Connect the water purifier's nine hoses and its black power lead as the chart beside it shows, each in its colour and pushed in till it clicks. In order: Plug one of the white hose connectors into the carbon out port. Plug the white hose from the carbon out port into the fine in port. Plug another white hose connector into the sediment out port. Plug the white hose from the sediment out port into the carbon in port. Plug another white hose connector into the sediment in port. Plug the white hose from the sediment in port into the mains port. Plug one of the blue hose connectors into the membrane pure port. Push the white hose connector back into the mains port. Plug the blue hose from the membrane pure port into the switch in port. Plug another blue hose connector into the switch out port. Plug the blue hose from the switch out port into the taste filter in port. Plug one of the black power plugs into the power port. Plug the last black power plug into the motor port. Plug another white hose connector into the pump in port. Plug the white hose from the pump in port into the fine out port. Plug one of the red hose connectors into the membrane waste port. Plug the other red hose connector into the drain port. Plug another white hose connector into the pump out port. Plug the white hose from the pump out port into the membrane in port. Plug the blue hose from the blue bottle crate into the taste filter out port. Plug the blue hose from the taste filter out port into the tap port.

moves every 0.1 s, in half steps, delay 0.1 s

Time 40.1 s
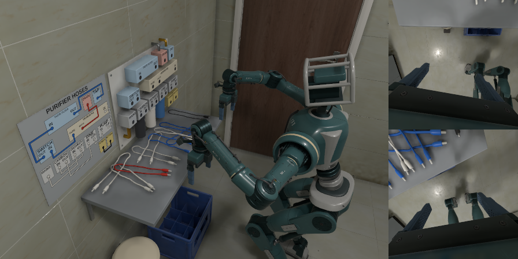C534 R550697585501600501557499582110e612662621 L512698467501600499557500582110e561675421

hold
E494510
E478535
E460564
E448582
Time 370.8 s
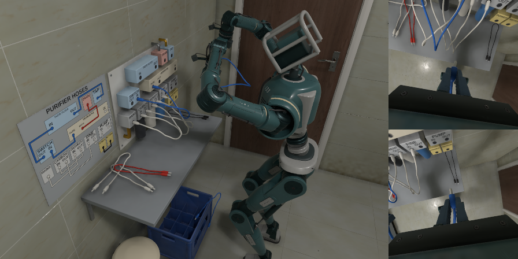C534 R534633614476596511539500592013e598606657 L517650557476597510538500593013e520618480

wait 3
B501503500
B503509500
B505515500
B507521500
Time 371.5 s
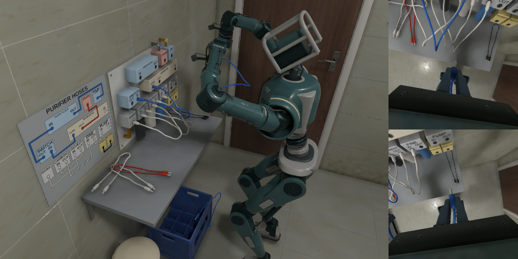C534 R533633613476596510539500592013e596606656 L516650556476597509538500593013e519618479

B509526501
B511530501
B512533500
B512535500
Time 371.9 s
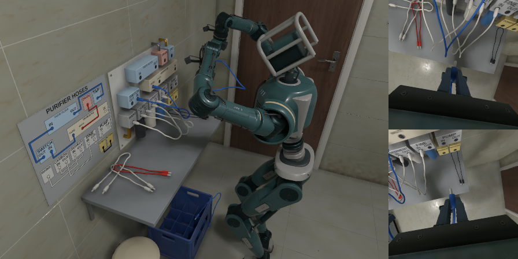C534 R524633603476596510539500592013e586606645 L507650546476597510538500593013e509618468

B512535500
B512535501
B512534501
B511532501
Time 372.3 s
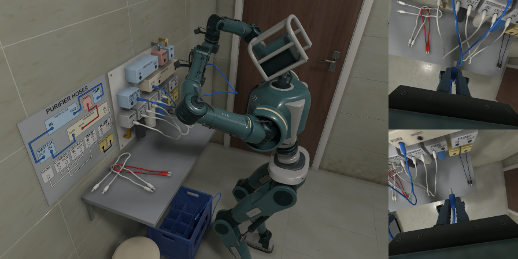C534 R513633591476596510539500592013e575606633 L496650534476597510537500593013e498618456

B510528500
B508523500
B506518500
B504512500
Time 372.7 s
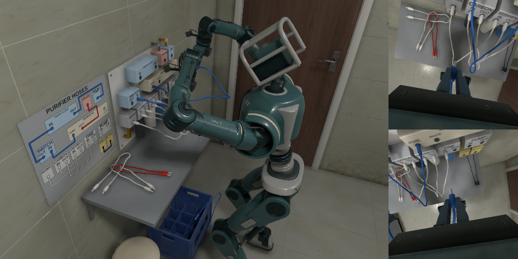C534 R505633582476597511538499592013e568606624 L488650525476597510537500593013e491618447

B502506500
hold
hold
hold
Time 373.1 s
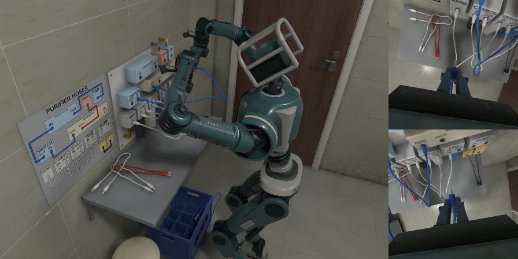C534 R503633580476597511538499592013e567606623 L486650523476597510537500593013e490618446

hold
hold
hold
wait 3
R497498499502498506500 L486504504502502506500
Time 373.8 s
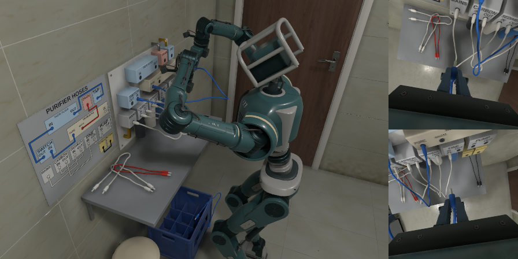C534 R503633580476596510538500592013e567606623 L487650523476597510537500593013e490618446

R496496500505496511500 L468508507505504511500
R491494499506494515500 L453512511506506515500
R488494498506492519500 L443514513508508518500
R487492499508490525500 L431516516510508524500
